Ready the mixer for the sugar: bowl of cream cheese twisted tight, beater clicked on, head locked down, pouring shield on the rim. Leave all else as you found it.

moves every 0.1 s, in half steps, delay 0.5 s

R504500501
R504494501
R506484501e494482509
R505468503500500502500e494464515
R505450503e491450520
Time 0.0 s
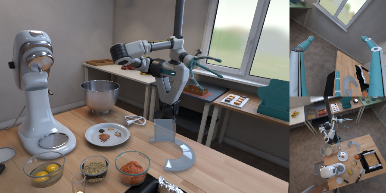C520 R599547487564529429430485430175t500404700i583548700m417548700e472530500

R505438503e486442521
R504432499e486442523
R502440499e486448521
R502446500e487454517
R502446500e488454515
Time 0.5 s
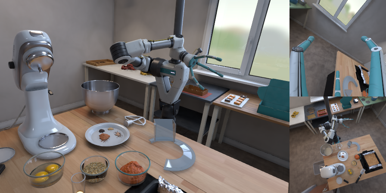C520 R599543487564529429430484430175t500404700i583548700m417548700e472525501

R502446499e490454516
R504452499e491458512
R502452499e491458512
R502452499e491458510
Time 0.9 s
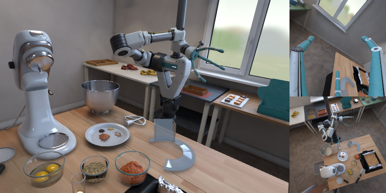C520 R599532487564529429430484430175t500404700i583548700m417548700e471515505

R502452499e491460510
R502460499e492466506
R502474499500500498500e493478502
Re491490502
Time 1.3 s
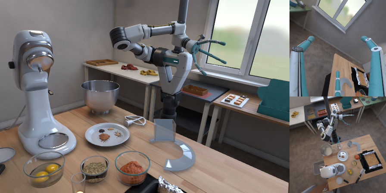C520 R599524487564529429430484430175t500404700i583548700m417548700e470507507

hold
hold
hold
hold
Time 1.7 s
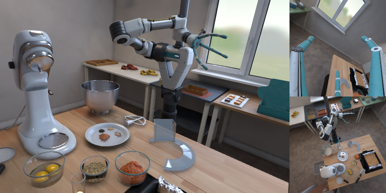C520 R599516487564529429430484430175t500404700i583548700m417548700e469501508

hold
B500502500
B500512500
B500527500
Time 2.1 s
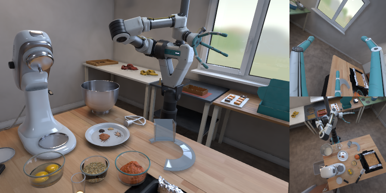C520 R599516487565529429430485430175t500404700i583548700m417548700e469501508

B500538500
B500536500
B500523500
hold
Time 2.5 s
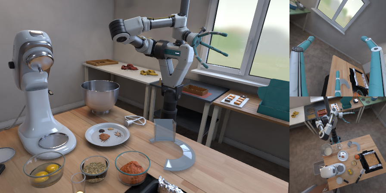C520 R599516487565529429430485430175t500404700i583548700m417548700e470501507

hold
hold
hold
hold
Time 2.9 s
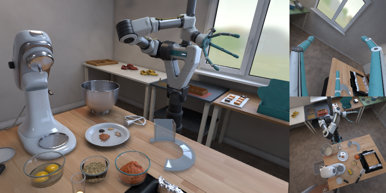C520 R614517475564530430430485430175t500404700i583548700m417548700e482500497

hold
hold
hold
hold
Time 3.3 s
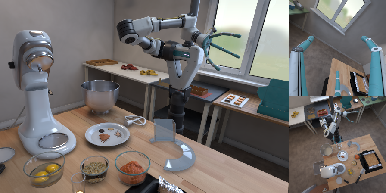C520 R609516479565528429430485430175t500404700i583548700m417548700e479501500

hold
hold
hold
hold
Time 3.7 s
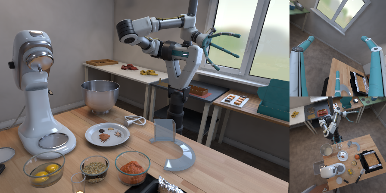C520 R611516477565529429430485430175t500404700i583548700m417548700e481500498

Rt500506500i495497500m505497500
Rt500512500i490494500m510494500
Rt500512500i490494500m510494500
Rt500511500i491495500m509495500
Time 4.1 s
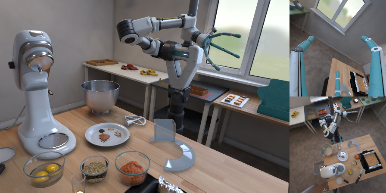C520 R610516477565529429430485430175t500404700i583548700m417548700e480500499

Rt500511500i490495500m510495500
Rt500511500i490495500m510495500
Rt500511500i491495500m509495500
Rt500511500i491494500m509494500
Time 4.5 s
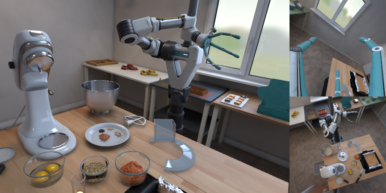C520 R610516478565529429430485430157t500415700i574542700m426542700e480500499

Rt500511500i491494500m509494500
Rt500511500i490494500m510494500
Rt500511500i490494500m510494500
Rt500511500i490494500m510494500
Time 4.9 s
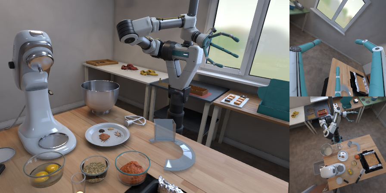C520 R610516478565529429430485430130t500429700i562536700m438536700e480500499

Rt500511500i490494500m510494500
Rt500512500i490494500m510494500
Rt500512500i490494500m510494500
Rt500511500i489494500m511494500
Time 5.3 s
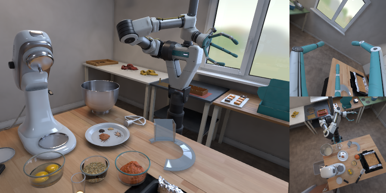C520 R610516478565529429430485430101t500444700i550529700m450529700e480500499

Rt500506499i492496499m508496499
Rt500518495i477487494m523487494
Rt500502500i498499500m502499500
Rt500497501i504502501m496502501
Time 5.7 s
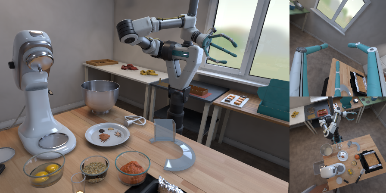C520 R610516477565529429430485430072t500459700i537521700m463521700e480500499

hold
hold
hold
hold
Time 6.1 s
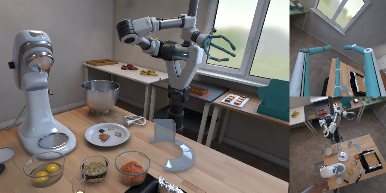C520 R610516477565529429430485430034t500474697i519511697m481511697e480500499

hold
hold
R506500500
R508498500
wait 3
R504500501
